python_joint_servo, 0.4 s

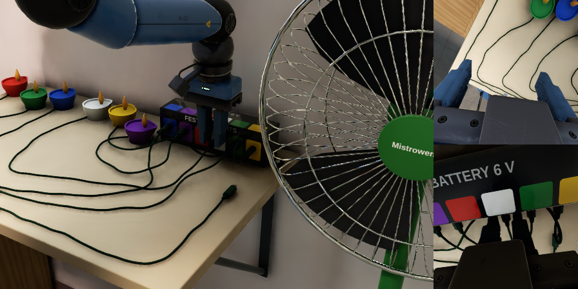R joints 33 17 62 0 -77 -9, 459 -461 52, 3 -1 -100, -41 -91 0, 21. L joints -20 28 77 0 -105 20, 569 41 228, 0 0 -100, 0 -100 0, 94. Torso joints 805. Base. Camera -432 -538 505, 88 7 -46, 9 -100 2
right.servo_j([0.578, 0.293, 1.084, 0.007, -1.349, -0.158])
right.gripper.move(0.021)
left.servo_j([-0.342, 0.487, 1.342, 0.000, -1.829, 0.345])
left.gripper.move(0.094)
torso.move(0.805)
base.move(0.000, 0.000, 0.000)

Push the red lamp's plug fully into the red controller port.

right.servo_j([0.675, 0.129, 1.345, 0.009, -1.448, -0.254])
right.gripper.move(0.025)
left.servo_j([-0.343, 0.488, 1.339, 0.000, -1.828, 0.345])
